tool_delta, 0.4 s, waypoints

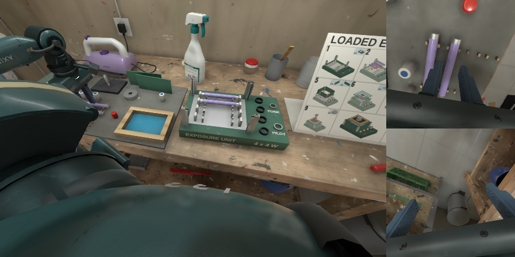R 449 262 -82, 1 100 0, -42 0 91, 110. L -375 366 424, 0 100 0, -20 0 -98, 27. Base. Head 36 50. Camera 424, 0 77 64, 100 0 0

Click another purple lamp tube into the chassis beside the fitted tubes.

R500500500 L491501536500500500498 B500500500 E499500
